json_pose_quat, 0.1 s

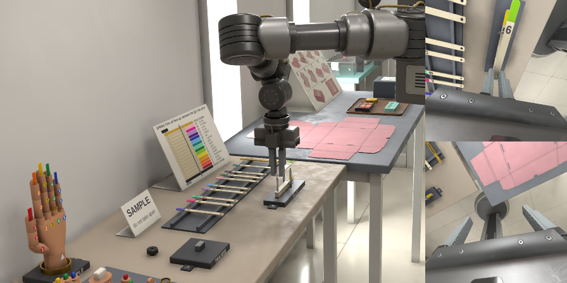R 356 -151 296, 0 0 -100, 0 -100 0, 110. L 394 314 87, 0 0 -100, -97 -23 0, 11. Camera -531 1737 665, 60 -75 -28, -79 -61 -6
{"right": {"position": [0.356, -0.151, 0.296], "rotation": [0.001, -1.000, 0.000, 0.000], "gripper": 0.110}, "left": {"position": [0.394, 0.314, 0.087], "rotation": [0.001, -0.784, 0.620, 0.002], "gripper": 0.011}}

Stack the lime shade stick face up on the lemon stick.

{"right": {"rotation": [0.001, -1.000, 0.001, 0.000]}, "left": {"position": [0.394, 0.315, 0.085], "rotation": [0.001, -0.786, 0.618, 0.001], "gripper": 0.000}}
